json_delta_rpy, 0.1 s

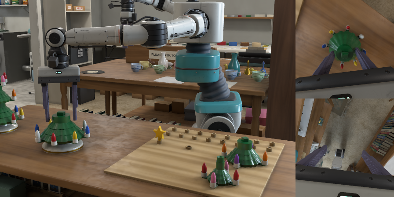R 404 -176 1032, 0 0 -100, 0 -100 0, 128. L 457 599 863, 0 0 -100, 93 37 0, 75. Base. Camera -22 1732 1203, 16 -96 -23, -99 -17 0

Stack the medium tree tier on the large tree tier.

{"left": {"position": {"x": 0.2, "y": -0.2, "z": 5.6}}}
